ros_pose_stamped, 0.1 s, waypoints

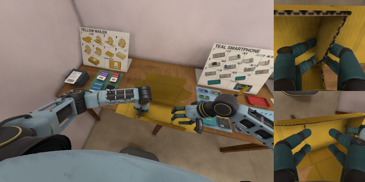R 354 -152 113, 2 44 -90, 4 90 44, 32, tips 19 -23 131, 19 26 131, -19 27 132, -19 -27 131. L 414 55 15, 15 8 -99, 4 100 8, 0, tips 19 3 129, 19 -11 128, -19 -5 127, -19 10 129. Base. Head 12 55. Camera 127 22 629, 56 11 -82, 21 -98 0
right_pose: {position: {x: 0.3542, y: -0.1524, z: 0.1126}, orientation: {x: 0.020, y: 0.974, z: 0.227, w: 0.008}}
right_gripper: {position: 0.0323}
right_thumb: {thumb_x: 0.0188, thumb_y: -0.0227, thumb_z: 0.1311}
right_index: {index_x: 0.0186, index_y: 0.0258, index_z: 0.1314}
right_middle: {middle_x: -0.0186, middle_y: 0.0274, middle_z: 0.1317}
right_ring: {ring_x: -0.0186, ring_y: -0.0267, ring_z: 0.1315}
left_pose: {position: {x: 0.4145, y: 0.0545, z: 0.0154}, orientation: {x: 0.023, y: 0.996, z: 0.041, w: 0.073}}
left_gripper: {position: 0.0000}
left_thumb: {thumb_x: 0.0188, thumb_y: 0.0028, thumb_z: 0.1288}
left_index: {index_x: 0.0186, index_y: -0.0114, index_z: 0.1275}
left_middle: {middle_x: -0.0186, middle_y: -0.0051, middle_z: 0.1268}
left_ring: {ring_x: -0.0186, ring_y: 0.0096, ring_z: 0.1287}
base: {forward: 0.0000, left: 0.0000, turn_left: 0.000}
head: {pan: 0.209, tilt: 0.959}

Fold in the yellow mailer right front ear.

right_pose: {position: {x: 0.3018, y: -0.1942, z: 0.1026}, orientation: {x: 0.019, y: 0.930, z: 0.367, w: 0.003}}
right_gripper: {position: 0.0156}
right_thumb: {thumb_x: 0.0188, thumb_y: -0.0141, thumb_z: 0.1312}
right_index: {index_x: 0.0186, index_y: 0.0163, index_z: 0.1313}
right_middle: {middle_x: -0.0186, middle_y: 0.0179, middle_z: 0.1316}
right_ring: {ring_x: -0.0186, ring_y: -0.0170, ring_z: 0.1315}
left_pose: {position: {x: 0.4160, y: 0.0548, z: 0.0008}, orientation: {x: 0.020, y: 0.995, z: 0.041, w: 0.084}}
left_thumb: {thumb_x: 0.0179, thumb_y: -0.0017, thumb_z: 0.1286}
left_index: {index_x: 0.0186, index_y: -0.0037, index_z: 0.1254}
left_middle: {middle_x: -0.0186, middle_y: 0.0026, middle_z: 0.1234}
left_ring: {ring_x: -0.0186, ring_y: -0.0014, ring_z: 0.1237}
base: {forward: -0.0003, left: -0.0002, turn_left: 0.000}
head: {pan: 0.203, tilt: 0.959}
